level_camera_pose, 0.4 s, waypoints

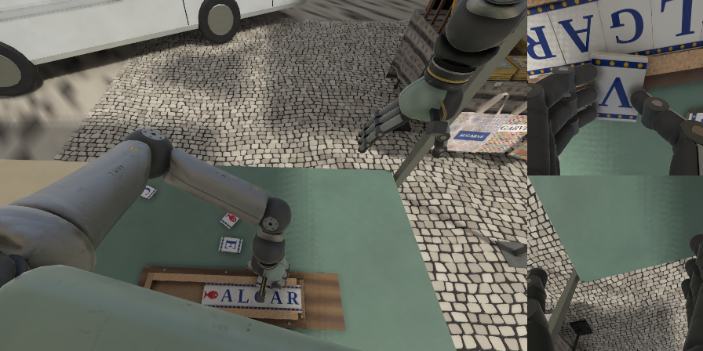R 285 356 346, 0 100 0, -97 0 24, 126, tips 0 -75 145, 23 74 147, 0 74 147, -23 74 147. L 12 744 187, 1 100 -1, -96 1 29, 30, tips 0 24 144, 23 -25 146, 0 -24 146, -23 -24 146. Base. Head 14 53. Camera 809, 0 80 60, 100 0 0
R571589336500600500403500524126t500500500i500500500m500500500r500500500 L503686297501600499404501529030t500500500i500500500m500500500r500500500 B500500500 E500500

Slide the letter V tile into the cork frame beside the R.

L530686286500600499400500508016t500478491i500511497m500513496r500513497 E499500
